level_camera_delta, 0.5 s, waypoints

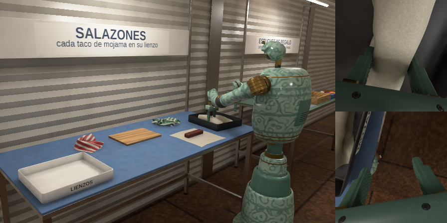R 594 537 2335, 0 100 0, 27 0 96, 64. L 370 597 2198, 0 100 0, -80 0 -60, 50. Base. Camera 643, 1 24 97, 100 -2 0

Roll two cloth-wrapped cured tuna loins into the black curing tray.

R500500500 L511512508500500500496
